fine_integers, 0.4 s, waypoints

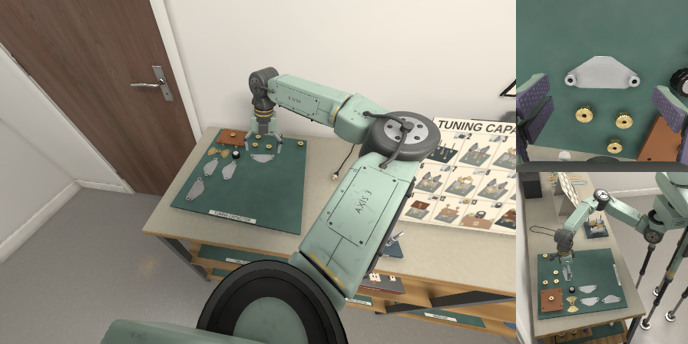R 756 70 56, 0 0 -100, -12 99 0, 108. Base. Camera 234 12 494, 67 10 -74, 15 -99 0
75565,7044,5571,1861,-31317,63,10778,0,0,0

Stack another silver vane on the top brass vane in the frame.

75699,7062,1768,1721,-31382,35,10779,-4,-7,0
